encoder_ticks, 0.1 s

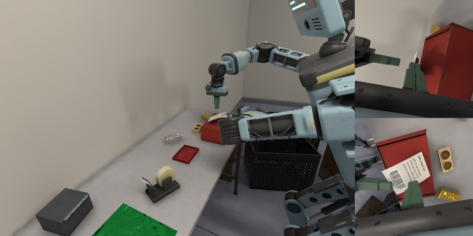R joints 136 28 -113 88 107 -77 -34, 554 -150 180, -1 0 -100, 100 -2 -1, 0. L joints 98 -1 -109 104 -17 -89 14, 484 -147 141, 92 -36 -12, -13 1 -99, 0. Torso joints 393. Base. Camera 247 804 565, 47 -78 -41, -87 -49 -7
3598,2361,761,3054,3271,1173,1666,0,3167,2031,804,3233,1855,1041,2211,0,393,0,0,2048

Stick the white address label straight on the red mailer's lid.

3599,2361,761,3054,3271,1172,1666,0,3190,2074,782,3270,1829,1121,2240,0,393,0,0,2048
